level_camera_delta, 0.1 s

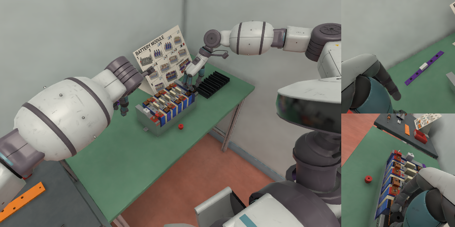R 112 698 815, 2 100 0, -87 2 -50, 18, tips 21 39 153, 34 77 154, 9 77 154. L -205 541 504, 0 100 1, 77 0 -64, 11, tips 22 -36 153, 23 -81 155, 9 -54 93. Base. Camera 850, -1 75 66, 100 2 0

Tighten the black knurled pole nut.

R500499499500539502485t503521493i498490497m499489495 L500500500500500500501t500500500i500500500m500500500 B500500500
